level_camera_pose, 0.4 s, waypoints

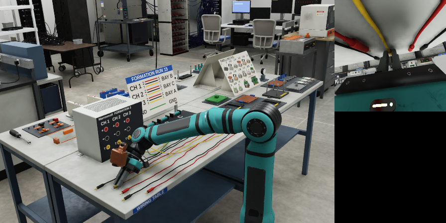R -247 780 1228, -49 67 -56, 75 0 -66, 11. Camera 795, -2 35 94, 100 5 0
R438695557451567444575500434011

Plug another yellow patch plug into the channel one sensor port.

R438688559450567445574500432000
